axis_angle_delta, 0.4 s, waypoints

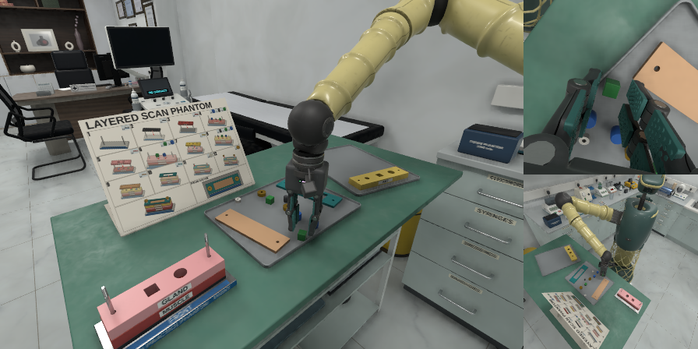R 599 -94 57, 1 -1 -100, 99 17 1, 32. Camera 404 385 431, 48 -75 -44, -85 -53 -2

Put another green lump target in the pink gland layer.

position: 0.1 0.0 -2.3; rotation: 0.02 0.01 1.00 1.0
